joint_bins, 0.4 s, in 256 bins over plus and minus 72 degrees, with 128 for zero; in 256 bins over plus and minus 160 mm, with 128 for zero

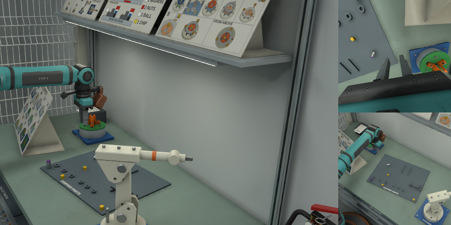R joints 13 4 90 0 85 7, 687 -138 157, 0 1 -100, 33 95 1, 27. Base. Camera -455 -1405 797, 78 54 -33, 58 -81 4

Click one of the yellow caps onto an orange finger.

141 116 143 128 125 115 63 128 128 128
